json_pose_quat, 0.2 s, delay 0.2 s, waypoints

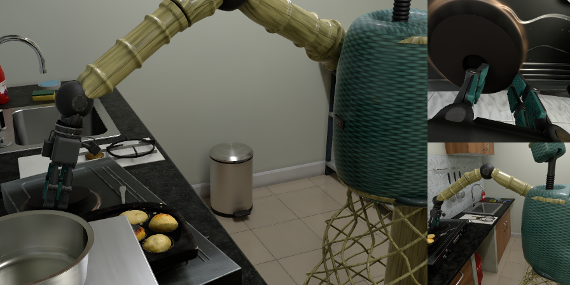R 966 137 149, 29 19 -94, -15 98 16, 49. Base. Camera 825 1290 740, -19 -90 -39, -98 21 -1
{"arm": {"position": [0.966, 0.137, 0.149], "rotation": [0.151, -0.062, 0.982, 0.090], "gripper": 0.049}, "base": [0.000, 0.000, 0.000]}

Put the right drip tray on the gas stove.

{"arm": {"position": [0.965, 0.136, 0.140], "rotation": [0.149, -0.063, 0.983, 0.089], "gripper": 0.058}}
